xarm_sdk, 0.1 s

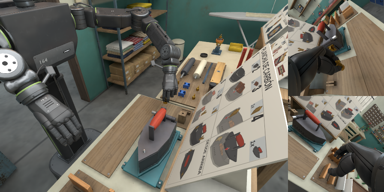R 456 -245 206, 0 -1 -100, 100 0 0, 39, tips 13 13 104, 18 65 106, 4 65 106, -11 65 102, -23 67 92. L 583 144 84, 0 0 -100, -38 93 0, 1, tips 13 -32 104, 20 -47 105, 5 -46 106, -8 -34 50, -18 -34 45. Base. Camera 773 -391 533, -39 69 -61, 88 47 -4
right.set_servo_cartesian([455.7, -244.8, 206.5, -179.8, 0.3, 89.7])
right.set_gripper_position(415)
right.move_thumb(12.5, 13.3, 104.3)
right.move_index(17.6, 65.4, 105.7)
right.move_middle(3.7, 65.2, 105.5)
right.move_ring(-10.6, 65.4, 102.4)
right.move_little(-22.8, 67.1, 92.1)
left.set_servo_cartesian([583.5, 144.1, 84.2, -179.9, 0.2, -157.8])
left.set_gripper_position(14)
left.move_thumb(13.0, -32.3, 104.4)
left.move_index(20.1, -46.7, 104.9)
left.move_middle(4.8, -45.7, 105.6)
left.move_ring(-8.1, -33.8, 49.8)
left.move_little(-17.7, -33.6, 44.9)
base.move(0.0, 0.0, 0.0)

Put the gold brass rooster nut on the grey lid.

right.set_servo_cartesian([455.8, -245.1, 206.5, -179.8, 0.2, 89.7])
right.set_gripper_position(417)
right.move_thumb(12.7, 12.5, 104.4)
right.move_ring(-10.6, 65.1, 102.4)
right.move_little(-22.8, 67.3, 92.1)
left.set_servo_cartesian([588.7, 109.0, 143.5, -180.0, 0.1, -148.3])
left.set_gripper_position(0)
left.move_thumb(13.8, -46.6, 98.8)
left.move_index(18.2, -41.2, 102.6)
left.move_middle(4.4, -38.1, 101.8)
left.move_ring(-8.1, -34.8, 48.1)
left.move_little(-17.7, -33.7, 43.2)
